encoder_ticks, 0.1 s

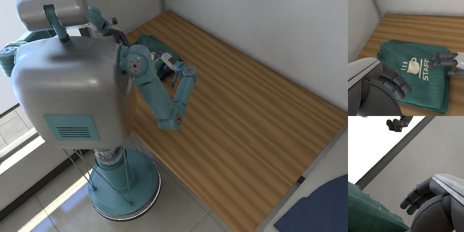R joints -12 19 23 107 109 -61 -83, 405 -267 883, 55 55 -63, 44 45 78, 44, tips 15 17 125, 21 76 126, 4 76 125. L joints 86 2 -73 118 63 -96 115, 320 -123 1042, -34 -38 -86, -94 7 34, 44, tips 15 -17 124, 22 -76 125, 4 -76 125. Torso joints 303. Base. Camera -694 -447 1888, 59 7 -80, 4 -100 -6
1909,2261,2311,3270,3291,1357,1101,44,15,17,125,21,76,126,4,76,125,3023,2074,1212,3385,2762,955,3353,44,15,-17,124,22,-76,125,4,-76,125,303,0,0,2048

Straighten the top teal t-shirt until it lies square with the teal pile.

1909,2255,2315,3263,3300,1350,1088,34,16,23,125,21,71,125,4,72,125,3023,2074,1212,3385,2763,955,3353,44,15,-17,124,22,-76,125,4,-76,125,303,0,0,2048
